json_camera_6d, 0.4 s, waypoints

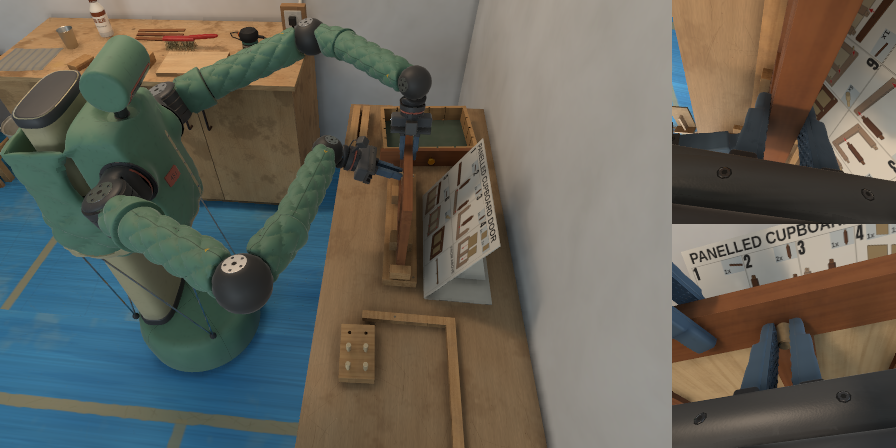R 174 -144 1233, 95 27 14, -11 75 -66, 12. L 210 -202 1273, 0 84 55, 99 6 -10, 24. Base. Camera 1096, -3 -66 -75
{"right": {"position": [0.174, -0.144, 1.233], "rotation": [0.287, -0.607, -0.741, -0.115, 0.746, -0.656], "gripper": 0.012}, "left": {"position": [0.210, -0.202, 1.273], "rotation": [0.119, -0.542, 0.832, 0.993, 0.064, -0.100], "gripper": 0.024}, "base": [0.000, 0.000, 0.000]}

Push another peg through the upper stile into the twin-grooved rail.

{"right": {"position": [0.177, -0.143, 1.233], "rotation": [0.282, -0.608, -0.742, -0.113, 0.747, -0.655], "gripper": 0.028}, "left": {"position": [0.211, -0.201, 1.274], "rotation": [0.119, -0.544, 0.831, 0.993, 0.061, -0.102], "gripper": 0.000}, "base": [0.000, 0.000, 0.000]}
